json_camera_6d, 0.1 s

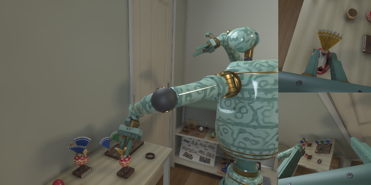R 388 -275 1292, -91 42 4, 10 13 99, 110. L -70 281 894, -28 92 -29, -87 -11 49, 23. Base. Camera 585, -1 -98 -22
{"right": {"position": [0.388, -0.275, 1.292], "rotation": [-0.412, -0.897, 0.160, 0.100, 0.130, 0.986], "gripper": 0.110}, "left": {"position": [-0.070, 0.281, 0.894], "rotation": [-0.417, -0.385, -0.823, -0.865, -0.108, 0.490], "gripper": 0.023}, "base": [0.000, 0.000, 0.000]}

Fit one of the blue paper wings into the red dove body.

{"right": {"position": [0.388, -0.275, 1.292], "rotation": [-0.412, -0.897, 0.160, 0.100, 0.130, 0.986], "gripper": 0.110}, "left": {"position": [-0.076, 0.269, 0.917], "rotation": [-0.293, -0.307, -0.905, -0.922, -0.159, 0.353], "gripper": 0.023}, "base": [0.000, 0.000, 0.000]}
